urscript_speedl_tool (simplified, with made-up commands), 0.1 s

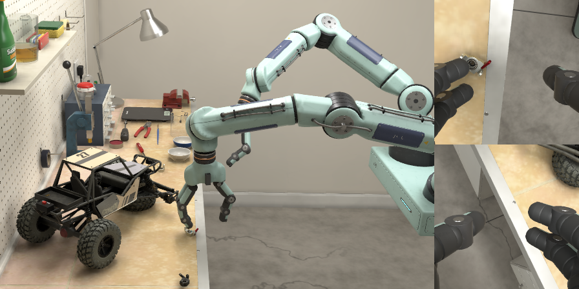R 46 722 1781, -40 79 -47, -88 -19 43, 45, tips 0 -35 177, 15 32 178, -15 33 178. L 2 803 1513, 5 100 2, 97 -5 22, 78, tips 0 51 177, 15 -49 178, -15 -49 178. Camera 860, 2 36 93, 100 -4 0

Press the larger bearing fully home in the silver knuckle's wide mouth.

right: speedl(in_tool([0.000, 0.000, 0.000, 0.00, 0.00, 0.00]), a=5)
right: rq_move(179)
right: set_thumb([0.000, 0.000, 0.000])
right: set_index([0.000, 0.000, 0.000])
right: set_middle([0.000, 0.000, 0.000])
left: speedl(in_tool([-0.007, 0.027, -0.003, -0.10, -0.02, -0.71]), a=5)
left: rq_move(125)
left: set_thumb([0.000, 0.000, 0.000])
left: set_index([0.000, 0.000, 0.000])
left: set_middle([0.000, 0.000, 0.000])
